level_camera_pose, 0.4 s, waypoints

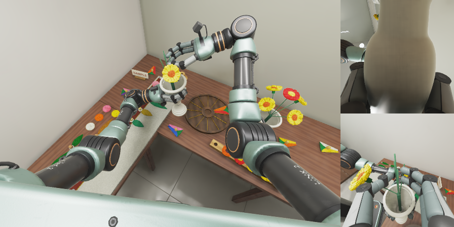R 2 369 458, -91 40 -4, -3 3 100, 15, tips 0 -17 145, 12 15 147, -12 15 147. L 54 503 456, 94 -33 1, -1 0 100, 43, tips 0 35 143, 12 -22 143, -12 -29 145. Base. Camera 823, 0 84 55, 100 0 0
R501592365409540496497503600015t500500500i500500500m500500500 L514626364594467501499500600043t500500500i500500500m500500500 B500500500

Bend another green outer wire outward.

R501592364409541497497503600005t500505500i500495500m500495500 L514626364594467501499500600028t500468491i500517495m500525493
